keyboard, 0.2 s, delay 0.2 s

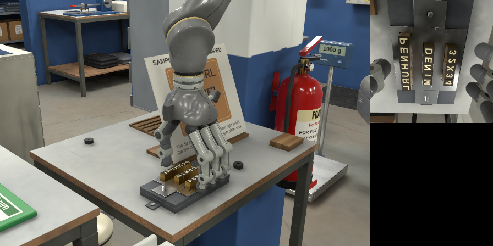R 11 392 773, 1 100 -1, 73 -2 -68, 106, tips 0 -66 176, 30 63 178, 0 63 178, -30 63 178. Base. Camera 446, 0 35 94, 100 -1 0

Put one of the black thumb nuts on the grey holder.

> r11
